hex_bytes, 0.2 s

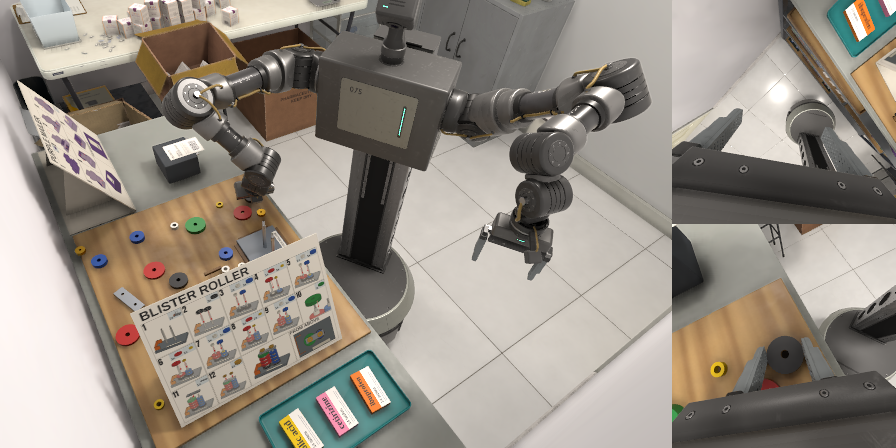R -187 1054 1041, -19 82 54, 94 0 33, 48. L 422 775 594, 0 100 0, -93 0 37, 110. Base. Camera 1090, 6 75 66, 100 -8 0

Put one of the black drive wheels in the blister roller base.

8757FD67B8BA7FC6F7A6B800800800800800800000800800800
